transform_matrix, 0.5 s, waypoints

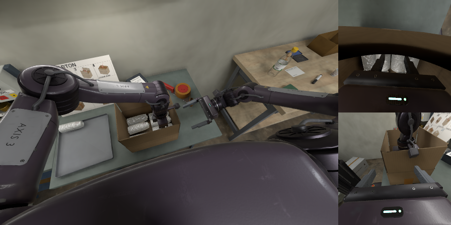R 357 -200 189, 1 94 -34, 100 -1 0, 110. L 408 -68 72, 0 1 -100, -100 1 0, 54. Base. Head -17 60. Camera 119 -23 716, 47 -15 -87, -30 -95 0
right matrix: 0.008 1.000 0.009 0.357 0.341 -0.011 0.940 -0.200 0.940 -0.004 -0.341 0.189; gripper: 0.110
left matrix: -0.013 -1.000 -0.003 0.408 -1.000 0.013 0.006 -0.068 -0.005 0.003 -1.000 0.072; gripper: 0.054
base: 0.000 0.000 0.000
head: -0.302 1.049

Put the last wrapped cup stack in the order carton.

right matrix: 0.007 1.000 0.009 0.357 0.342 -0.011 0.939 -0.200 0.940 -0.004 -0.343 0.189
left matrix: -0.014 -0.977 0.215 0.429 -1.000 0.013 -0.002 -0.020 -0.001 -0.215 -0.977 0.162; gripper: 0.062
